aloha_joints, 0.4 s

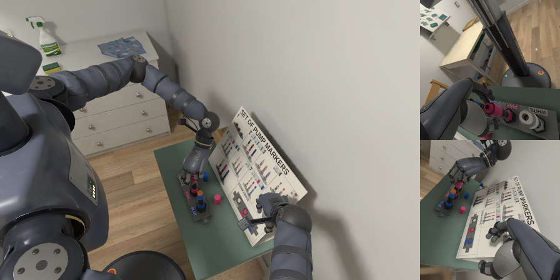R joints 75 52 -93 99 97 -44 -31, 519 -156 202, 0 0 -100, 34 94 0, 45, tips 15 16 124, 23 77 125, 6 77 125, -10 40 66, -22 40 60. L joints 73 38 -102 92 114 -70 -99, 402 129 123, 0 1 -100, 80 60 0, 35, tips 15 -22 124, 24 -72 125, 6 -72 126, -10 -41 62, -22 -40 56. Torso joints 823. Camera 243 -423 929, 26 63 -73, 91 -41 -3
[1.265, 0.657, -1.777, 1.602, 1.985, -1.228, -1.725, 0.37, 0.015, -0.022, 0.124, 0.024, -0.072, 0.125, 0.006, -0.072, 0.126, -0.010, -0.041, 0.062, -0.022, -0.040, 0.056, 1.317, 0.908, -1.615, 1.729, 1.696, -0.769, -0.545, 0.47, 0.015, 0.016, 0.124, 0.023, 0.077, 0.125, 0.006, 0.077, 0.125, -0.010, 0.040, 0.066, -0.022, 0.040, 0.060, 0.823]

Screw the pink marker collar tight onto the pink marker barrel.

[1.279, 0.888, -1.868, 1.879, 1.747, -0.651, -0.900, 0.36, 0.015, -0.022, 0.124, 0.024, -0.072, 0.125, 0.006, -0.072, 0.126, -0.010, -0.041, 0.065, -0.022, -0.040, 0.059, 1.315, 0.908, -1.615, 1.725, 1.698, -0.768, -0.549, 0.47, 0.015, 0.016, 0.124, 0.024, 0.076, 0.125, 0.006, 0.077, 0.125, -0.010, 0.040, 0.065, -0.021, 0.039, 0.059, 0.824]
